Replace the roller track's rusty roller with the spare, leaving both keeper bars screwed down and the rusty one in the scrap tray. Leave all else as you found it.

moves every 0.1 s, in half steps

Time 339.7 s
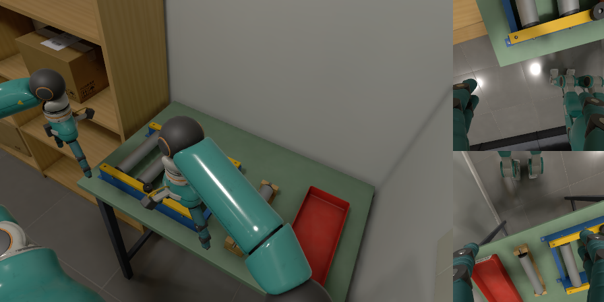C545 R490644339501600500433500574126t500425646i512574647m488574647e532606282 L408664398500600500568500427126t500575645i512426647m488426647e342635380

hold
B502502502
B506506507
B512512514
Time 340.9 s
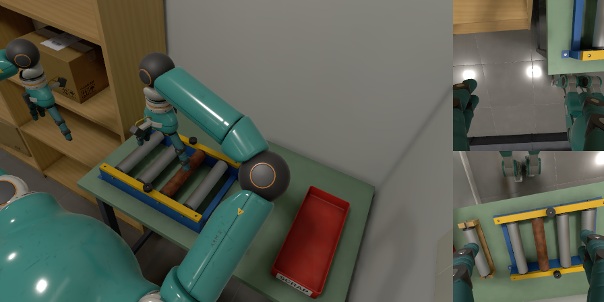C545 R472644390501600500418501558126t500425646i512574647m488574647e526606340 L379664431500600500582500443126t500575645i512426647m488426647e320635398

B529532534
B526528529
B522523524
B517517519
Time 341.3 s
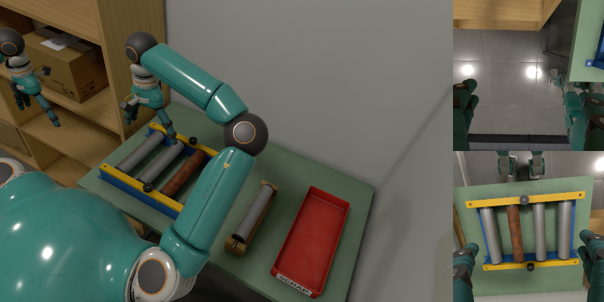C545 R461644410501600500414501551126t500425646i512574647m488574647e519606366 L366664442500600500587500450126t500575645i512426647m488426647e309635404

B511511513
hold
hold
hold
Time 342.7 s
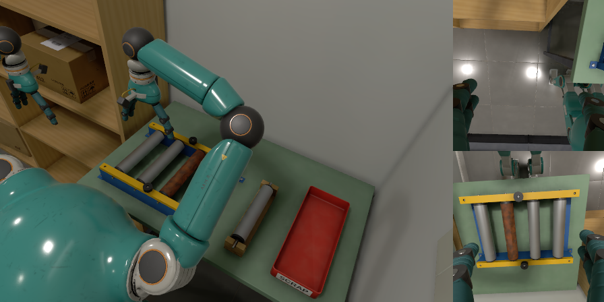C545 R459644413501600500413500549126t500425646i512574647m488574647e517606372 L364664444501600500587500451126t500575645i512426647m488426647e306635406

L502504500498502499500e499510506
L504506499e499510506
L506508499500504498500e499510504
L506508499499504496500e499514506
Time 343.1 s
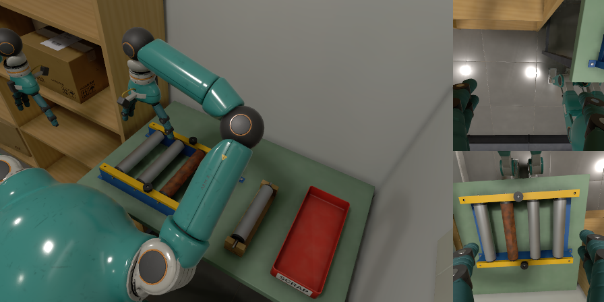C545 R459644413501600500413500549126t500425646i512574647m488574647e517606372 L365666443502600499586498449126t500575645i512426647m488426647e306637407

L506508499497504497500e499512506
L508510498497506497500e500512508
L510510498497506497500e502512510
L510510498497506497500e502512510
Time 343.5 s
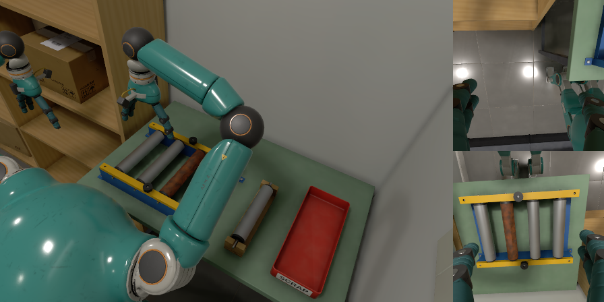C545 R459644413501600500413500549126t500425646i512574647m488574647e517606372 L366668443504600497584494446126t500575645i512426647m488426647e306640408

L510510498497506497500e503516512
L512510497499508496500e503516512
L514512497499508496500e503516512
L516512498497508497500e506514515
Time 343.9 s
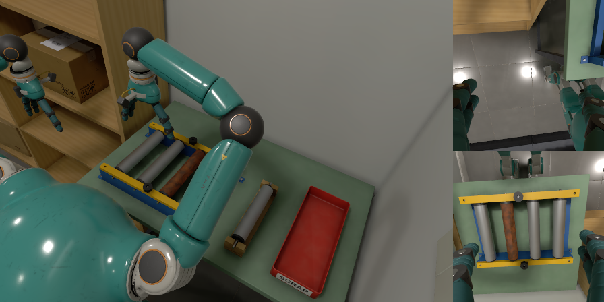C545 R459644413501600500413500549126t500425646i512574647m488574647e517606372 L369670442507600495580491441126t500575645i512426647m488426647e306644411

L516512498498510499500e506514517
L516512496498510499500e506516517
L518510496497510497500e506514515
L520510497497512497500e509514519
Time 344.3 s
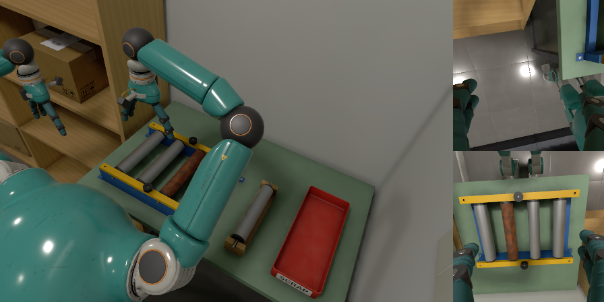C545 R459644413501600500413500549126t500425646i512574647m488574647e517606372 L373673441508599492575489435126t500575645i512426647m488426647e308647415

L520510497500512498500e511512520
L520508497500512498500e508510517
L520508497500512498500e513508520
L519508495500512500500e515506521
